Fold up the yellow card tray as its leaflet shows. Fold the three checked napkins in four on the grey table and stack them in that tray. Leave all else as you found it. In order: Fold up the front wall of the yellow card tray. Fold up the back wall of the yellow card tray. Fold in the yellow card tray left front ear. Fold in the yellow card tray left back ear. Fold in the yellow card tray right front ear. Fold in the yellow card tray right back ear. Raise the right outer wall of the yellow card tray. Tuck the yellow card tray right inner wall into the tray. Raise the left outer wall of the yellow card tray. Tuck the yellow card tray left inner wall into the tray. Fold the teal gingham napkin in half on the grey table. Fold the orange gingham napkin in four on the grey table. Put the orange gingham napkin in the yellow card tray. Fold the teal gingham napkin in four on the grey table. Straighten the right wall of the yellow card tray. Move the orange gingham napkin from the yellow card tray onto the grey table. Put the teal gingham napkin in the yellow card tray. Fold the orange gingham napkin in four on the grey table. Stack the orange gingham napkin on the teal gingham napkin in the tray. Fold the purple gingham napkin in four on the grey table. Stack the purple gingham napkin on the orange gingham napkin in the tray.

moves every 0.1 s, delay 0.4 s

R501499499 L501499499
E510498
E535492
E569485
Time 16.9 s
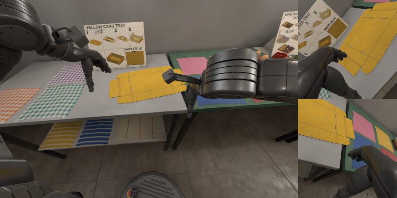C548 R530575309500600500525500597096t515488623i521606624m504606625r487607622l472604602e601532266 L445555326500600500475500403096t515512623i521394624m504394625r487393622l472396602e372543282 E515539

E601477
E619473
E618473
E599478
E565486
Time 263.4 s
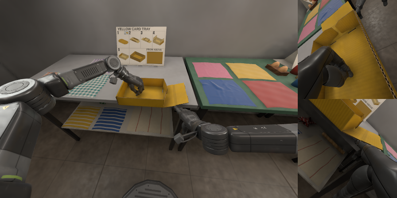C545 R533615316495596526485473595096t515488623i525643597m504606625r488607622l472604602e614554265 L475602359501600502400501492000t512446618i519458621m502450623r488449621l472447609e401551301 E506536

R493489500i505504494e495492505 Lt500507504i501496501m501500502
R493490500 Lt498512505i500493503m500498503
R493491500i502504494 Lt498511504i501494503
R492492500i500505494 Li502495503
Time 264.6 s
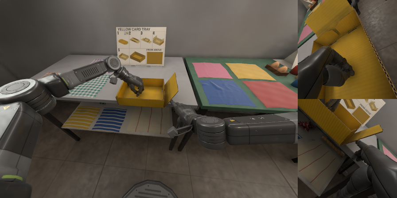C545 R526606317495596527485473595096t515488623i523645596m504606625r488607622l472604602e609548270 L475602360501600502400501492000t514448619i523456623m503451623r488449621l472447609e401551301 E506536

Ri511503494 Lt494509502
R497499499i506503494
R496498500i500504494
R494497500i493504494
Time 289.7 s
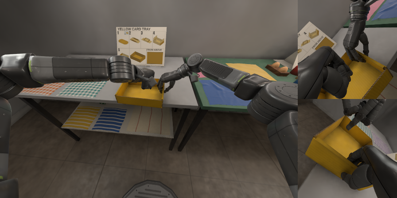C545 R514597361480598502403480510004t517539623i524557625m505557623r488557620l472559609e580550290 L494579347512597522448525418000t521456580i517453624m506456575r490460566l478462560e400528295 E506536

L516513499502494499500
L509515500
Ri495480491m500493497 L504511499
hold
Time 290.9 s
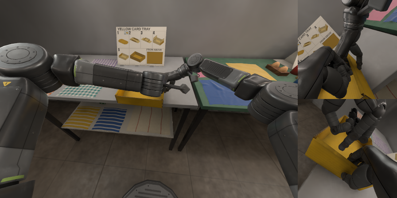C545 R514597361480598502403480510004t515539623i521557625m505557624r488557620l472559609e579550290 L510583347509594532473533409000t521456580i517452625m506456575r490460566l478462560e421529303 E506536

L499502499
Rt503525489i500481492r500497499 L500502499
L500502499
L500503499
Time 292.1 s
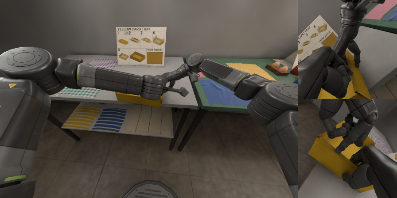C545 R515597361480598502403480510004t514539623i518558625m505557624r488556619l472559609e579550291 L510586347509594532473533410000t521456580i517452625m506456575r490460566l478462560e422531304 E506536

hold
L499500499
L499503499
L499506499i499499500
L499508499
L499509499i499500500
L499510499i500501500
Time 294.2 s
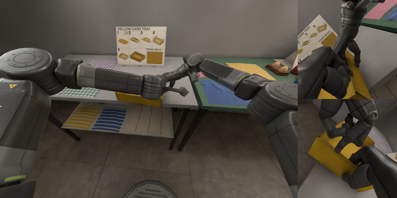C545 R515597361480598502403480510004t515539623i520559625m505558624r488557620l472559609e579550290 L510586347509595531473533409000t521456580i518454624m506456575r490460566l478462560e421532304 E506536

Rt501510497i500490497m500497499 L463491487494504502500e464498485
R500499500500499499500m500498499r499500500 L463493488494504502500i500501500e463499483
Rt501509497 L463494488494503502500i500502500e462499481
R503499499500498498500t501511497i500489496m500496499 L462495489494504502500i500501500e465502480
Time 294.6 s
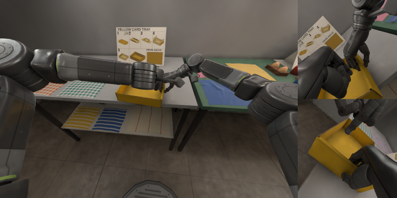C545 R515597361480598502403480510005t515539623i520559625m505558624r488557619l472559609e579550290 L505577346509595529472530409000t521456580i517452624m506456575r490460566l478462560e415526301 E506536

R504498499500497497500t501510497r501500500 L461495492495505502500i500499500e463503477
R505499500500496496500r501502502 L460498495496506502500
R504499500500496496500t501511496 L460499497496507502500
R505499500500496496500 L460499498496507502500i500498501
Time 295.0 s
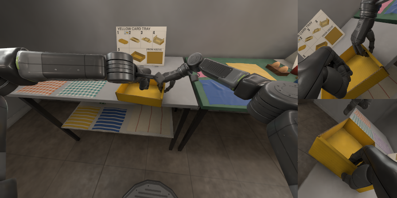C545 R515597361481598502402481509005t515538623i520559625m505558624r487557619l472559609e579550291 L488574340507598520466521408000t521456580i517453624m506456575r490460566l478462560e400525294 E506536

R505499499500496496500 L461500498496507502500i500498501
R504499499500497497500 L461500498496507503500
R503499499500498498500r500499500 L461500498496508503500e478508476
L462499498496508502500e479509476
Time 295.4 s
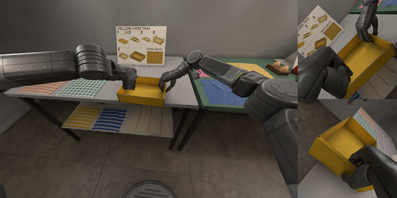C545 R517596361486599501401486504005t516538623i520559625m505557624r488559621l472559609e577549291 L472572338506599514458515411000t521456580i518454624m506456575r490460566l478462560e385528284 E506536

L461499499496507502500
L461500498496507503500
L462500498496507503500
L464499498497507502500
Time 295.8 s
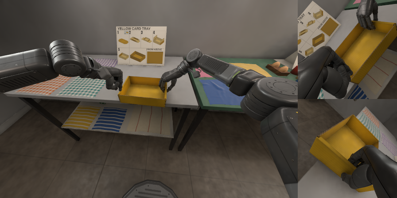C545 R518597361490599500401490500005t516538623i520558625m505557624r488559621l472559609e574548292 L456573337504600508448509415000t521456580i518452625m506456575r490460566l478462560e375533274 E506536

L467499499497507502500
L473499499497505502500
R501499499 L481499499498504502500
L490499498
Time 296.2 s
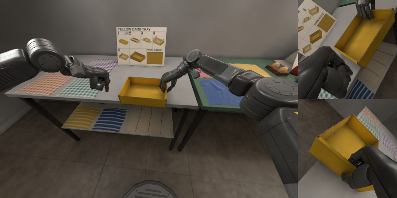C545 R518597361490599500401490500005t516538623i520558625m505557624r488558621l472559609e574548293 L440574337502600502440503420000t521456580i518452625m506456575r490460566l478462560e368538266 E506536

hold
hold
L501499499
hold
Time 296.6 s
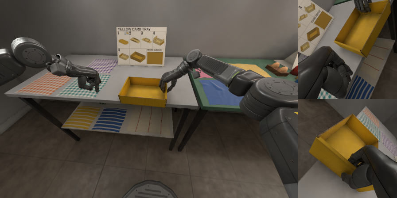C545 R519597361490599500401490500005t516538623i520558625m505557624r488558621l472559609e574548293 L431574337500600499435499424000t521456580i518452625m506456575r490460566l478462560e365540262 E506536

hold
hold
R502498497
L502498499
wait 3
B503500500
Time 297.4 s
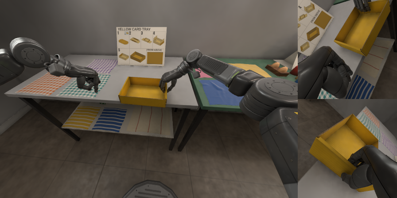C545 R519597361490599500401490500005t516538623i520558625m505557624r488558621l472559609e574548292 L430574337499600499435499424000t521456580i518452625m506456575r490460566l478462560e365541261 E506536

B512500500
B525500500
B534500500
L501502504 B532500500
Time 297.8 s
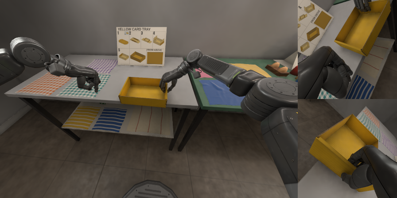C545 R519597361490599500401490500005t516538623i520558625m505557624r488558621l472559609e575548292 L430574337499600499435499424000t521456580i518452625m506456575r490460566l478462560e365541261 E506536

B520500500
Rr500498499
hold
hold
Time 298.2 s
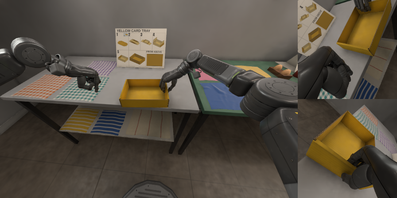C545 R519597361490599500401490500005t515538623i520557625m505558624r488558621l472559609e574548291 L430574337499600499435499424000t521456580i518452625m506456575r490460566l478462560e365541260 E506536

Rr499500500
hold
hold
hold
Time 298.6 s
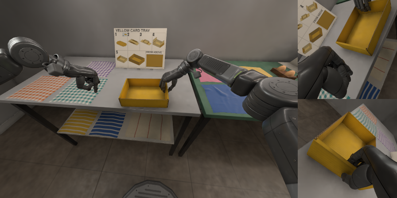C545 R519596361490599500401490500005t515538623i520557625m505557624r488557621l472559609e575548292 L430573336499600499435499424000t521456580i518452625m506456575r490460566l478462560e365541261 E506536

hold
hold
hold
R501499500500501500500
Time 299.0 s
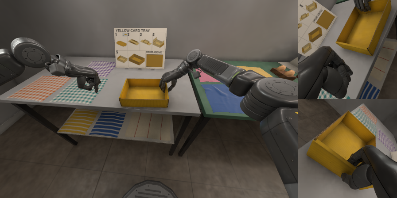C545 R519597361490599500401490500005t515538623i520557625m505558624r487558621l472559609e574548292 L430574337499600498435498424000t521456580i518452625m506456575r490460566l478462560e365541261 E506536

R501499500500503500500
R501499500500504500500
R501498499500504500500
R500499499500504500500
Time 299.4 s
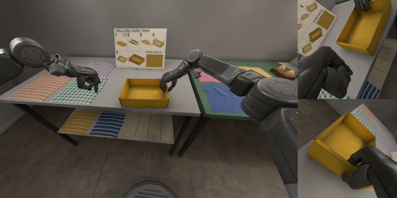C545 R519597361490599500401490500005t515538623i520557625m505558624r487558621l472559609e575548292 L430574337499600499435499424000t521456580i518452625m506456575r490460566l478462560e365541261 E506536

R501499500501504500500
hold
hold
hold
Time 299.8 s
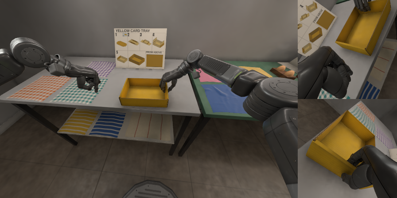C545 R519597361490600500401490505005t515538623i520557625m505558624r487558621l472559609e576548292 L430574337499600499435499424000t521456580i518452625m506456575r490460566l478462560e365541261 E506536

Rt502509498i500493498
Rt501503499i500498499m500499499
Rt500499500i500501500m500501500r500501500l500501500
Ri500501500m500502500r500502500l500502500
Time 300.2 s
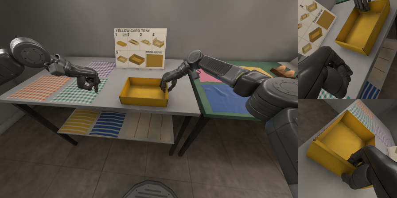C545 R519597362490600501401490508006t515537624i521558625m505558624r487558621l472559609e577548291 L430574337499600499435499424000t521456580i518452625m506456575r490460566l478462560e365541261 E506536

Rt500498500i500502500m500502500r500503500l500503500
Rt500498500i500502500m500502500r500503500l500503500
Rt500494500i500506500m500505500r500506500l500507500
Rt500489500i500511500m500510500r500510500l500510500
Rm500509501l500509500
Rt500493501l500506500
hold
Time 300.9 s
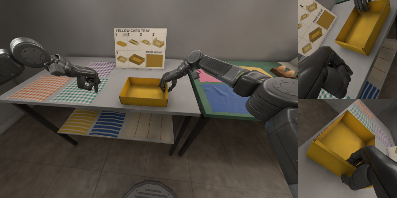C545 R519597362490600501401490508011t515534624i521560625m505561624r487561621l472563609e577548291 L430574337499600499435499424000t521456580i518452625m506456575r490460566l478462560e365541261 E506536

hold
Rm499501500
hold
R500498499
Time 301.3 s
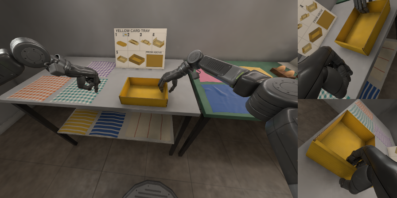C545 R519597362490600501401490508031t515524624i521571625m505570625r487571621l472572609e577548291 L430574337499600499435499424000t521456580i518452625m506456575r490460566l478462560e365541261 E506536

R500493499
R500486499
R501477499
R501472498
R501468498
R502466498e495482500
R506467495499503500500e503481496
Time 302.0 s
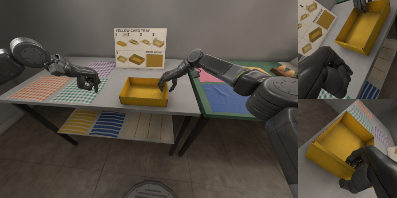C545 R519595362490600501401490508033t514523625i521571625m504571625r487571621l472573609e577547291 L430574337499600499435499424000t521456580i518452625m506456575r490460566l478462560e365541261 E506536

R512471491499506500500e515482491
R520480485499510499500e530486484
R525489480500512499500e539486478
R527495477499514499500
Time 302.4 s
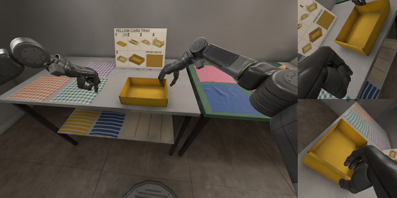C545 R519583362490599501401490508033t514523625i521571625m504571625r487571621l472573609e576541291 L430574337499600499435499424000t521456580i518452625m506456575r490460566l478462560e365541261 E506536

R528495477499515499500
R527495478499515499500
R527495478499514499500
R528496478499514498500
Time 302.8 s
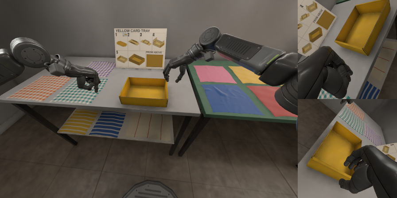C545 R524575358491600501402491518033t514523625i521571625m504571625r487571621l472573609e587534285 L430574337499600499435499424000t521456580i518452625m506456575r490460566l478462560e365541261 E506536

R528495478499514498500e525489470
R528495478499515498500e522489471
R527495478499515499500e521490469
R527496478499514499500
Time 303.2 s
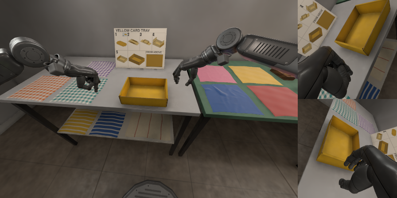C545 R536573348493600502408493540033t514523625i521571625m504571625r487571621l472573609e601530273 L430574337499600499435499424000t521456580i518452625m506456575r490460566l478462560e365541261 E506536

R528495479499514499500
R528495478499515498500
R527495478499515498500
R525495479499514498500
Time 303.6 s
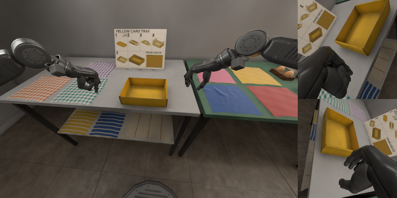C545 R546572341496600502417496555033t514523625i521571625m504571625r487571621l472573609e611526262 L430574337499600499435499424000t521456580i518452625m506456575r490460566l478462560e365541262 E506536

R523496481499512499500e511500475
R519497485499509499500
R514497489499507499500
R508498494
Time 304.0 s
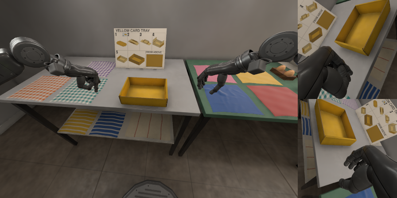C545 R557570332498600501430497571033t514523625i521571625m504571625r487571621l472573609e618525249 L430574337499600499435499424000t521456580i518452625m506456575r490460566l478462560e365541262 E506536

hold
hold
hold
hold
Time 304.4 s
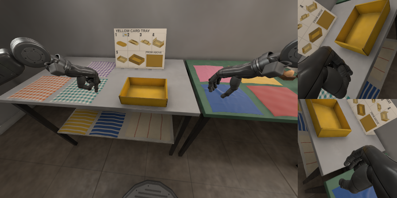C545 R566569325499600500443499582033t514523625i521571625m504571625r487571621l472573609e622526240 L430574337499600499435499424000t521456580i518452625m506456575r490460566l478462560e365541262 E506536

hold
E502500
E518500
E548500
E583500
E609500
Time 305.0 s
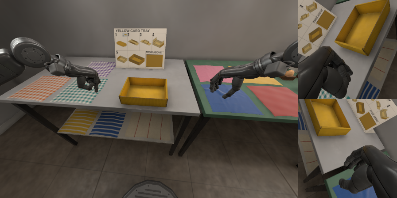C545 R567569325500600500443500582033t514523625i521571625m504571625r487571621l472573609e622526240 L430574337499600499435499424000t521456580i518452625m506456575r490460566l478462560e365541262 E506536

E619500
E609500
E580500
hold
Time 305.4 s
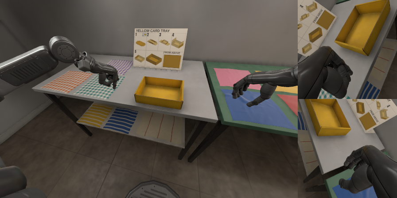C545 R585569308500600500461500592033t514523625i521571625m504571625r487571621l472573609e623526213 L454574348499600499421499439000t521456580i518452625m506456575r490460566l478462560e375541287 E518536

R499499499
hold
hold
hold
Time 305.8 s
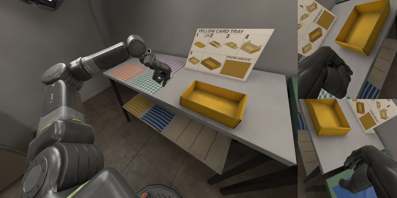C542 R611570263500600500503500600033t514523625i521571625m504571625r487571621l472573609e606526161 L508574353499600499403499477000t521456580i518452625m506456575r490460566l478462560e411541331 E543536

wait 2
Lt500500502i499497501
Lt499501516i498483504m500499510r500501505l500500501
Lt497518537i500468504m499487533r499498526l501503514
Lt495546540i501451499m498457547r498472551l499489539
Lt496551526i503462497m498443538r498444549l494457546
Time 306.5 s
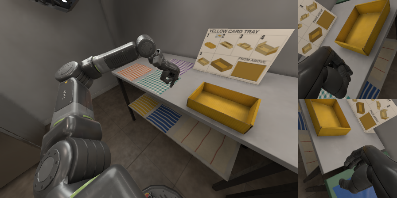C542 R613570258500600500507500600033t514523625i521571625m504571625r487571621l472573609e603526156 L514574353499600499402499481000t521456580i518452625m506456575r490460566l478462560e416541334 E545536

Lm499451517r499444528l493435527
Lt499518499i503487497r500464506l496446504
Li502489497m500491499r500485499l500477495
Lt499504499r500490498l501493497
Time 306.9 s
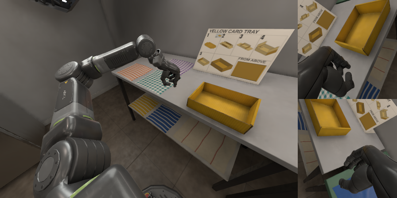C542 R613570258500600500507500600033t514523625i521571625m504571625r487571621l472573609e603526156 L514574353499600499402499481024t518472616i517423629m505444609r489457595l478464577e416541334 E545536

Li501496499l500496498
B500502500
B500506500
B500513500
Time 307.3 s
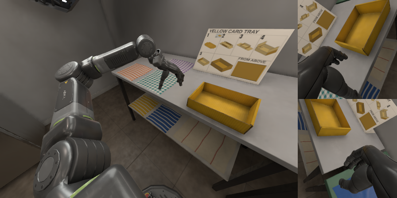C542 R613570258500600500507500600033t514523625i521571625m504571625r487571621l472573609e603526156 L514574353499600499402499481096t515511623i520398625m504395626r488400623l472400604e416541334 E545536

B501521500
R497498501500501499500 B501529500
B501536500
B501542500
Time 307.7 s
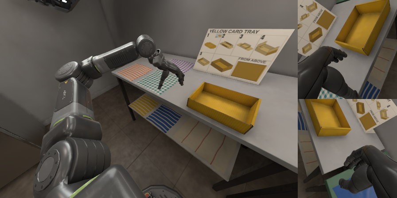C542 R613570258500600500507500600033t514523625i521571625m504571625r487571621l472573609e603526157 L513574353498600500402498481096t515512623i521394624m504394625r488394621l472396602e415541335 E545536

B502548500
B502553500
B502557501
R499499500 B502562501
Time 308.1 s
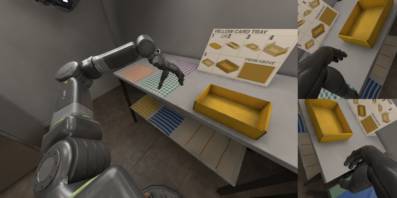C542 R612570258500600500508500600033t514523625i521571625m504571625r487571621l472573609e603526157 L513574353498600500402498481096t515512623i521394624m504394625r488394621l472396602e415541335 E545536

B503565500
B503569500
B502571500
B502572501
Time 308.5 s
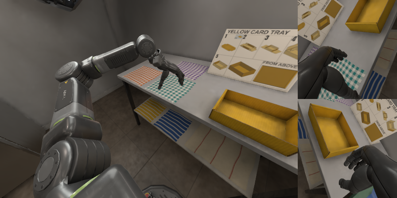C542 R613570258500600500508500600033t514523625i521571625m504571625r487571621l472573609e603526156 L514574353498600500402498481096t515512623i521394624m504394625r488394621l472396602e415541335 E545536

B502572500
B503572500
B503572500
B502571501
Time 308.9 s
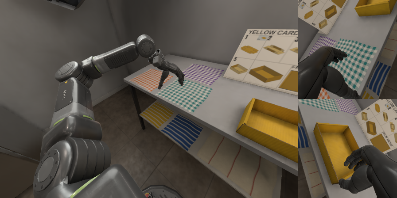C542 R613570258500600500508500600033t514523625i521571625m504571625r487571621l472573609e603526156 L514574353499600500402498481096t515512623i521394624m504394625r488394621l472396602e415541334 E545536

B502568501
B502564500
B502561500
B502557500
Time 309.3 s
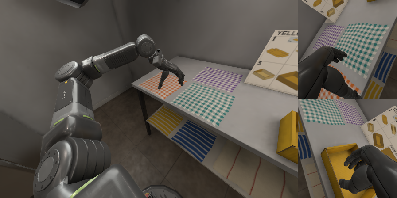C542 R613570258500600500508500600033t514523625i521571625m504571625r487571621l472573609e601526159 L514574353499600500402499481096t515512623i521394624m504394625r488394621l472396602e413541337 E545536

B502552500
B502546500
B501539500
B501533500
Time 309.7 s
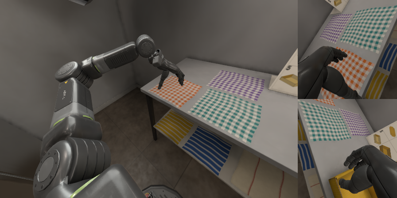C542 R613570257501600500508500600033t514523625i521571625m504571625r487571621l472573609e602526158 L514574353499600499402499481096t515512623i521394624m504394625r488394621l472396602e414541336 E545536

B501526500
B501518501
B500511501
hold
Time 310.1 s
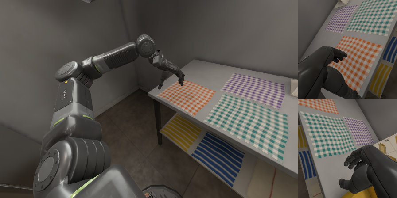C542 R613570257501600500508500600033t514523625i521571625m504571625r487571621l472573609e603526157 L514574352499600499402499481096t515512623i521394624m504394625r488394621l472396602e415541335 E545536

hold
hold
hold
hold
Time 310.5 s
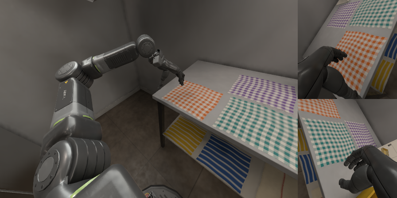C542 R613570257500600500508500600033t514523625i521571625m504571625r487571621l472573609e604526156 L514574352499600499402499481096t515512623i521394624m504394625r488394621l472396602e416541334 E545536

hold
hold
hold
hold
